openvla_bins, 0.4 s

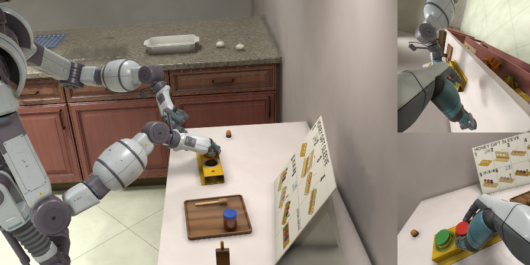R 38 71 1836, 37 33 87, 89 15 -44, 29, tips 22 24 153, 23 91 155, 9 56 80. L -59 -37 2011, 71 60 36, 2 -53 85, 74, tips 21 6 153, 22 -122 154, 9 -54 93. Camera 1815, -7 -89 -45

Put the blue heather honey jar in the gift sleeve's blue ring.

128 128 128 128 128 128 76 127 128 128 128 130 128 128 128 134 128 128 128 128 128 128 159 128 128 128 128 128 128 128 128 128
